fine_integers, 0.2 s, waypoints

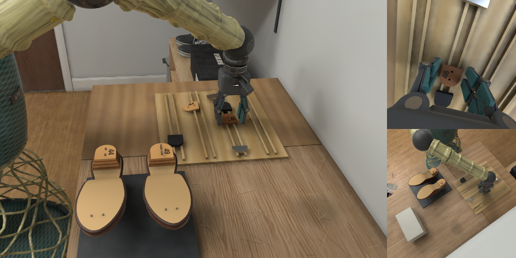R 794 61 37, 0 0 -100, -99 -17 0, 57. Base. Camera 694 -889 655, -1 82 -58, 100 3 3
79442,6058,3747,23988,-20220,-22,5735,0,0,0

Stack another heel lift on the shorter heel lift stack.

79317,5980,3516,23952,-20334,26,3532,10,3,6
